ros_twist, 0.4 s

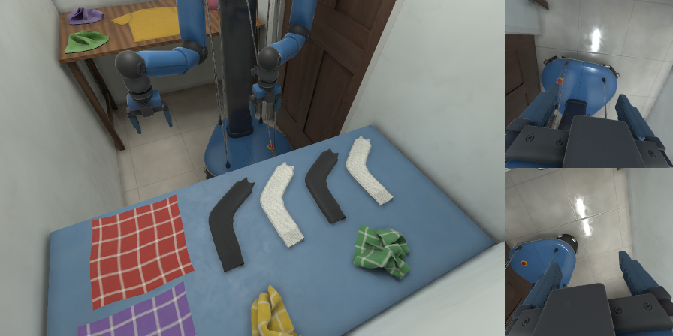R 333 -446 844, 0 0 -100, 0 -100 0, 94. L 318 -26 787, 0 0 -100, 0 -100 0, 94. Base. Camera 1040 -352 1444, -57 22 -79, 33 94 2

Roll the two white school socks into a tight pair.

right_twist: {linear: {x: 0.000, y: 0.000, z: 0.108}, angular: {x: 0.00, y: 0.00, z: 0.00}}
right_gripper: {position: 0.094}
left_twist: {linear: {x: 0.001, y: 0.000, z: 0.108}, angular: {x: 0.00, y: 0.00, z: 0.00}}
left_gripper: {position: 0.094}
cmd_vel: {linear: {x: 0.000, y: 0.000}, angular: {z: 0.000}}
